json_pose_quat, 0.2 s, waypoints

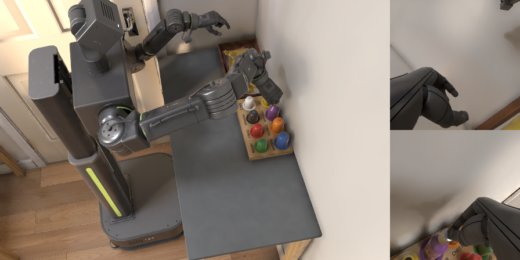R 613 -61 134, 20 9 -98, 46 -89 2, 0, tips 11 38 104, 14 42 105, 6 38 53, -8 36 47, -18 35 43. L 505 268 198, 62 -2 -79, -79 3 -62, 17, tips 12 -19 105, 13 -61 106, 5 -36 62, -8 -34 55, -18 -33 50. Base. Camera 216 -834 1311, 6 52 -85, 97 -22 -6
{"right": {"position": [0.613, -0.061, 0.134], "rotation": [0.018, -0.965, -0.236, -0.110], "gripper": 0.000, "thumb": [0.011, 0.038, 0.104], "index": [0.014, 0.042, 0.105], "middle": [0.006, 0.038, 0.053], "ring": [-0.008, 0.036, 0.047], "little": [-0.018, 0.035, 0.043]}, "left": {"position": [0.505, 0.268, 0.198], "rotation": [0.227, -0.655, 0.681, -0.236], "gripper": 0.017, "thumb": [0.012, -0.019, 0.105], "index": [0.013, -0.061, 0.106], "middle": [0.005, -0.036, 0.062], "ring": [-0.008, -0.034, 0.055], "little": [-0.018, -0.033, 0.050]}, "base": [0.000, 0.000, 0.000]}

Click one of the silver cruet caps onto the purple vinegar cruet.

{"right": {"position": [0.614, -0.062, 0.127], "rotation": [0.018, -0.966, -0.236, -0.105], "thumb": [0.016, 0.066, 0.089], "index": [0.020, 0.014, 0.088], "middle": [0.006, 0.037, 0.053], "ring": [-0.009, 0.036, 0.047]}, "left": {"position": [0.507, 0.268, 0.197], "rotation": [0.226, -0.655, 0.682, -0.234], "index": [0.012, -0.062, 0.106], "little": [-0.018, -0.033, 0.049]}}
